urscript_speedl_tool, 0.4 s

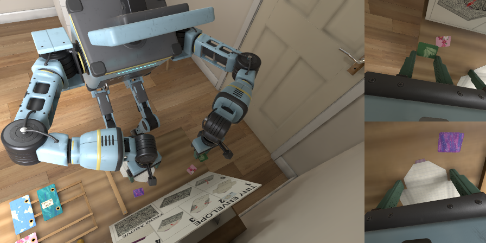R -9 827 297, 0 100 0, -82 0 -57, 98. L 208 767 366, -1 100 0, -87 -1 -50, 38. Base. Camera 839, 14 83 55, 99 -17 0

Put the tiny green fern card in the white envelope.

speedl(in_tool([-0.050, 0.006, 0.001, 0.00, 0.00, 0.18]), a=5) # right
rq_move(28) # right
speedl(in_tool([0.000, 0.000, 0.000, 0.00, 0.00, 0.00]), a=5) # left
rq_move(171) # left
set_base([0.000, 0.000, 0.000])
